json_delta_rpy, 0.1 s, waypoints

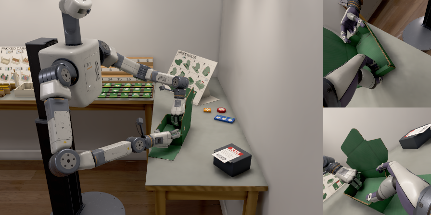R 479 27 866, 3 97 -25, 100 0 9, 83, tips 20 -1 125, 24 98 126, 8 97 125, -10 41 65, -21 40 59. L 494 225 824, 6 24 -97, 4 97 24, 9, tips 16 -32 124, 23 -56 124, 6 -56 123, -10 -44 55, -22 -42 51. Base. Camera 736 -1294 1594, -19 89 -40, 98 21 0

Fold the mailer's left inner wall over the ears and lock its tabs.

{"right": {"position": {"x": 0.1, "y": 0.0, "z": -3.3}, "rotation": {"roll": 0.4, "pitch": -0.3, "yaw": 0.1}, "grip": 0.88, "thumb": {"thumb_x": -4.6, "thumb_y": -1.4, "thumb_z": -0.6}, "index": {"index_x": -0.1, "index_y": -0.5, "index_z": 0.0}, "middle": {"middle_x": -1.8, "middle_y": -0.8, "middle_z": 0.3}, "ring": {"ring_x": -0.1, "ring_y": 0.0, "ring_z": -0.5}, "little": {"little_x": 0.3, "little_y": 0.0, "little_z": 0.1}}, "left": {"position": {"x": -0.2, "y": 0.4, "z": -2.2}, "rotation": {"roll": -0.3, "pitch": 0.6, "yaw": 0.2}, "grip": 0.14, "thumb": {"thumb_x": 0.0, "thumb_y": 3.0, "thumb_z": -0.1}, "index": {"index_x": 0.1, "index_y": -4.1, "index_z": 0.0}, "middle": {"middle_x": 0.3, "middle_y": -4.0, "middle_z": 0.1}, "ring": {"ring_x": -1.0, "ring_y": 0.0, "ring_z": 0.0}, "little": {"little_x": 1.1, "little_y": 0.9, "little_z": 0.7}}, "base": {"forward": 0.1, "left": 0.0, "turn_left": -0.1}}
